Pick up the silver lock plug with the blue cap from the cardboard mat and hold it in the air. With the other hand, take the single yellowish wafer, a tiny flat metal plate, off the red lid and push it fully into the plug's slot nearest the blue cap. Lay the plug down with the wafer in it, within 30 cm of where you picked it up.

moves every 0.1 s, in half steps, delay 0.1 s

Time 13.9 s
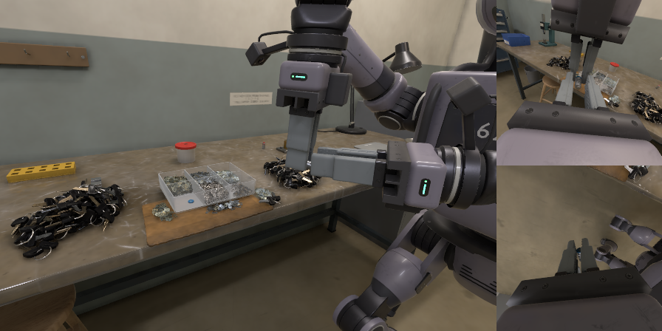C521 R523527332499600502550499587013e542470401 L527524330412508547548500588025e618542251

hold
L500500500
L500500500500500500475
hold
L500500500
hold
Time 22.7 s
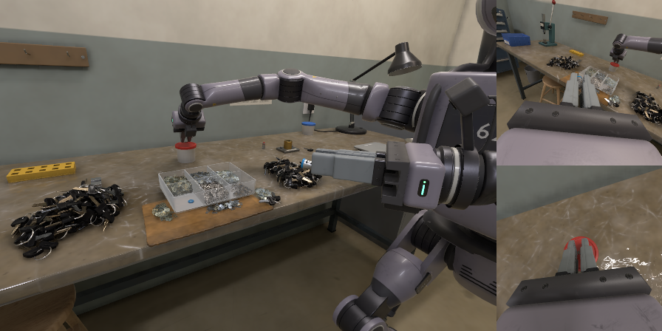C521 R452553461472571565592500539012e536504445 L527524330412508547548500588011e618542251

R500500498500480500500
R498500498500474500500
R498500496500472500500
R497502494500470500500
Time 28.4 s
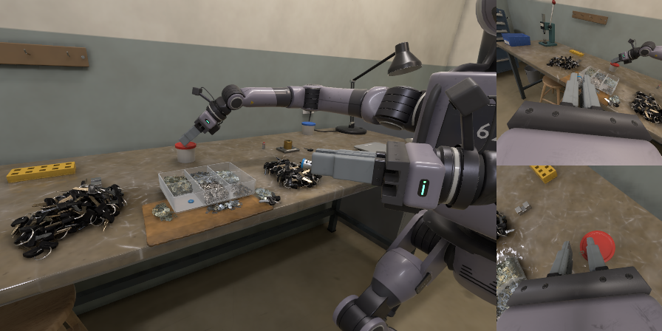C521 R453551450425565505505499600030e561515473 L527524330412508547548500588011e618542251

R500494502504560518500e458476467
R502496502506562517500
R502496502508562517500e439466443 Le500500500
R502500502508562515500
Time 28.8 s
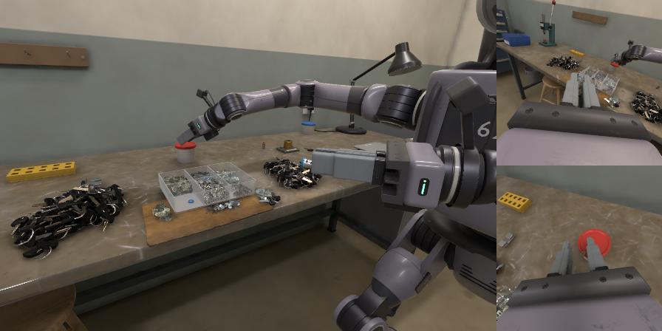C521 R453551450427555539546499589030e553511467 L527524330412508547548500588011e619542251

R502494502510560515500
R506500499511560511500
R504500500513560511500
R504498498513560509500
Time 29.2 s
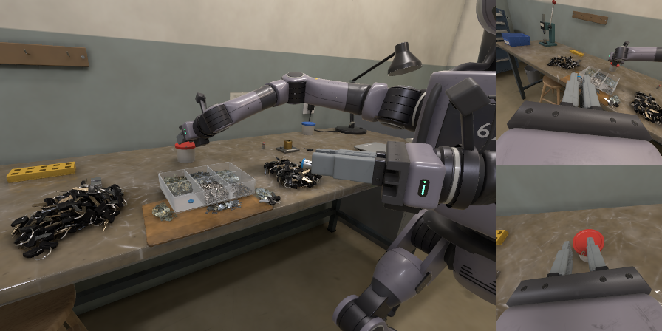C521 R454551451446545571579499561030e540507452 L527524330412508547548500588011e618542251

R504498498511550507500
R504500498509536505500
R504500498506524503500
R502500498502514502500
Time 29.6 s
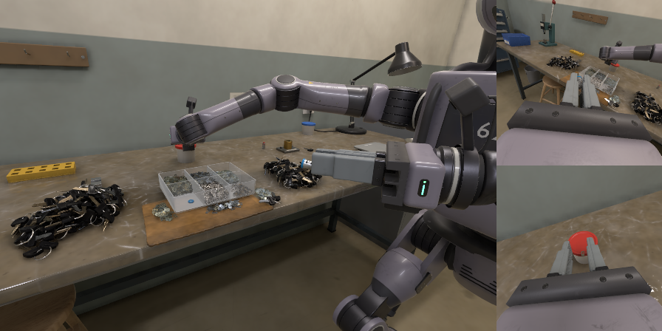C521 R455551450473536590596500529030e531510432 L527524330412508547548500588011e618542251

hold
R500500500500502500500
R500500500
hold
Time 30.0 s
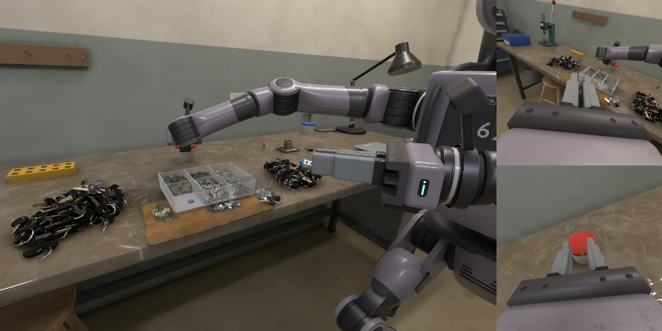C521 R455551450479534592598500522030e529511428 L527524330412508547548500588011e618542251

hold
R500502500500500500484
R500506500
R502510500
R502512500
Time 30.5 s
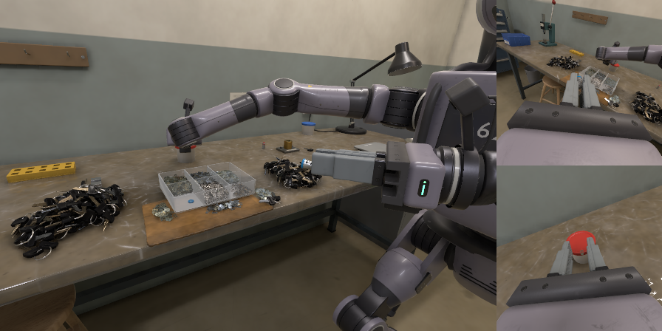C521 R455551450480534592598500522030e529511428 L527525330412508547548500588011e618542251

R502512502
R500512502
R500508502
R500506500
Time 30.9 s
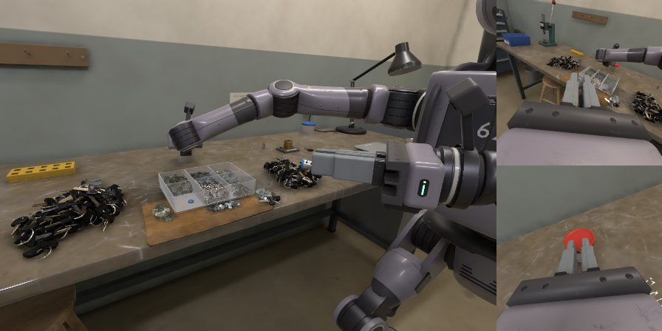C521 R455554450479534592598500522014e529513428 L527525330412508547548500588011e618542251

hold
R500502500
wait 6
R500502502
hold
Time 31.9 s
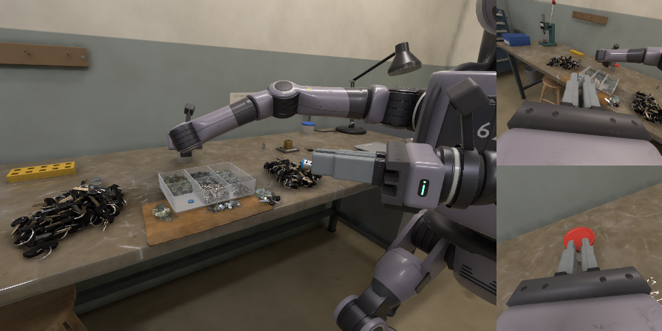C521 R455555450479534592598500522014e529513428 L527525330412508547548500588011e618542251

hold
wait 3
R500500500500498500493
hold
hold
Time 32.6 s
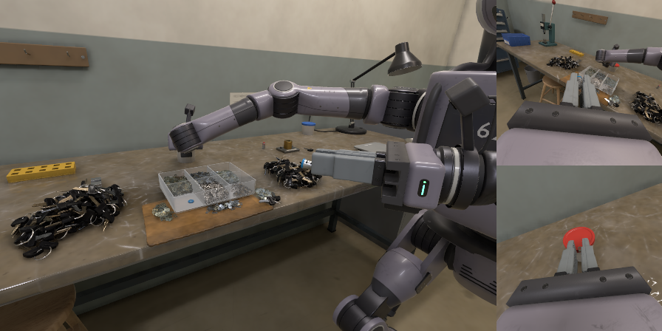C521 R455555451479534591597500523014e529513428 L527525330412508547548500588011e618542251

hold
hold
R500500500500500500497
hold
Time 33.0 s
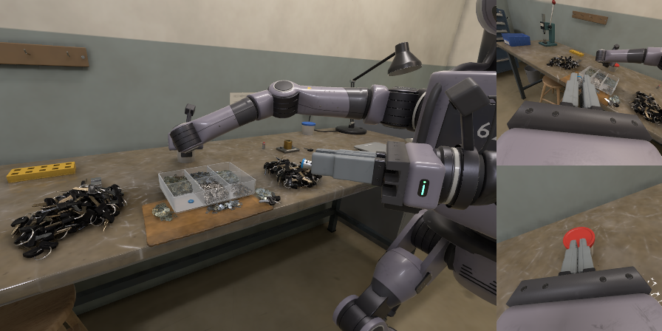C521 R455555451479534591597500523005e529513428 L527525330412508547548500588011e618542251

hold
R500494500500500500507 L505508507498506498500
R500486498 L510518517498514496500
R502474498 L519532528498526496500e507488487
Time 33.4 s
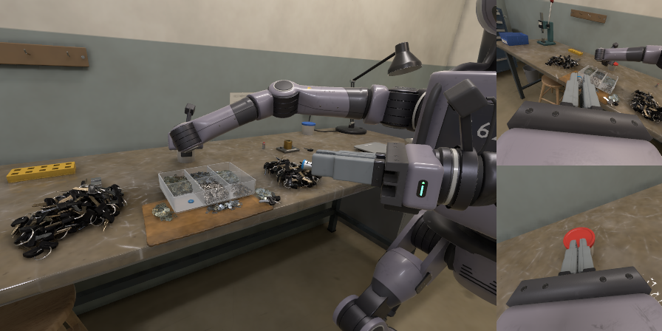C521 R455554451479534591597500523006e529513428 L528526331414510550550500587011e618542250

R504462496e503474506 L524538535498532496500e506478483
R512446484494498497500 L524536531498530496500e502468484
R526438465485496492500 L517526524498522496500e498460486
R542454443476494487500 L512518517498516498500e497468490
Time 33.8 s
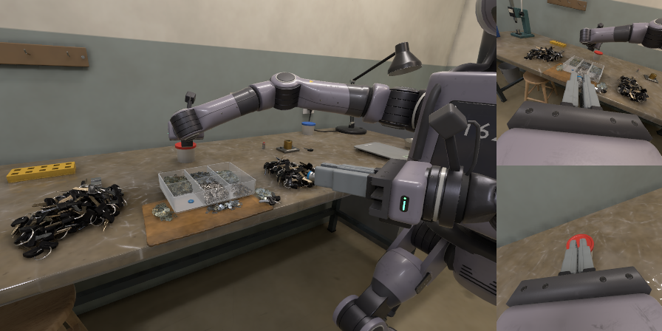C521 R457545448478538590597499524006e530508430 L532533337426513566566500575011e619537247

R550478428470492483500 L507512511498510498500
R555492421468492482500
R557492419468492482500
R557490415468490482500
